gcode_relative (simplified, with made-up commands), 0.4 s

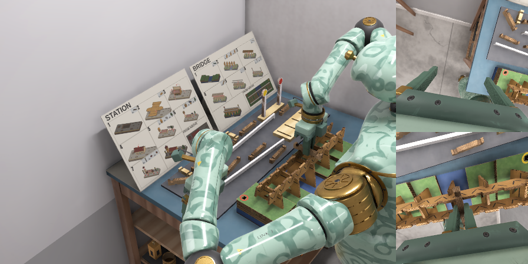R 362 -135 137, 0 0 -100, -4 -100 0, 11. L 426 300 204, 20 0 -98, -1 -100 0, 110. Base. Camera -145 908 1037, 55 -59 -59, -75 -66 -5

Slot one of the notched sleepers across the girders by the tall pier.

T1 G91 G1 X1.6 Y-1.3 Z-4.1 A0.0 B0.0 C0.0 S7.8
